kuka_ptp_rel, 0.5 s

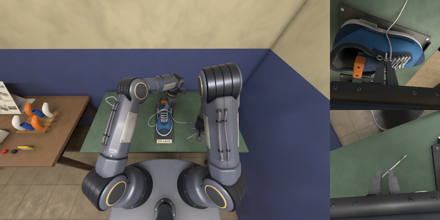R joints -34 50 -46 127 45 19 -30, 351 -213 85, 0 0 -100, 24 97 0, 13. L joints -25 69 6 58 -31 82 146, 530 -13 166, -15 25 -96, -96 -25 9, 4. Torso joints 578. Base. Head 0 54. Camera 47 -1 802, 59 0 -81, 0 -100 0

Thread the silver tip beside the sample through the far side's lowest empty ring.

R: PTP_REL {A1 3.00, A2 -7.75, A3 1.83, A4 -2.91, A5 -13.82, A6 4.55, A7 -16.34}
L: GRIP(13.9)
